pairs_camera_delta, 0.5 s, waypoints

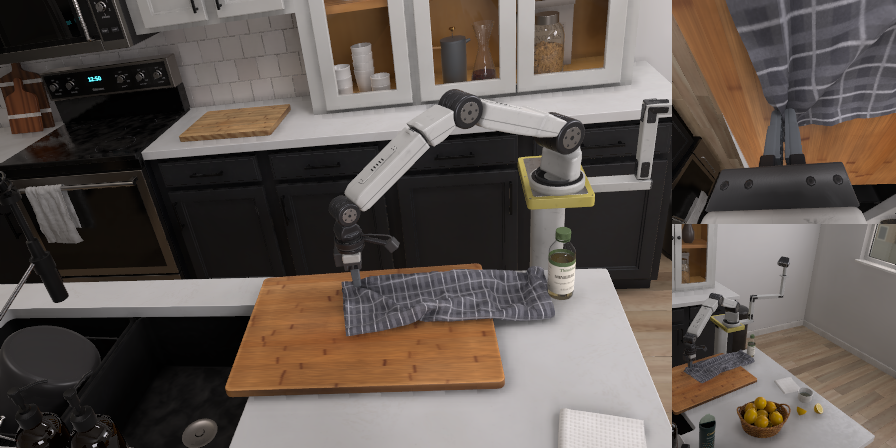R 49 133 1315, 16 86 49, -4 50 -86, 2. Camera 819, -16 -86 -49

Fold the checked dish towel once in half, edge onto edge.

position x=-7 y=+0 z=-2 rotation rx=+0.0 ry=+0.0 rz=+0.1 grip=-2
